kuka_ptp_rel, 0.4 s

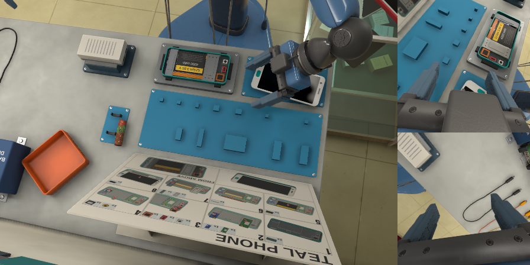R joints 9 14 101 4 -111 97, 521 -271 1046, 8 5 -100, 97 -25 7, 94. L joints 43 -5 86 45 -92 -105, 393 289 902, 37 -62 -69, -86 -51 0, 87. Torso joints 845. Base. Camera 697 357 1620, -20 -19 -96, -41 91 -9

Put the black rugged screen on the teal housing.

L: PTP_REL {A1 6.36, A2 10.50, A3 -14.11, A4 -9.96, A5 -13.90, A6 -23.10}
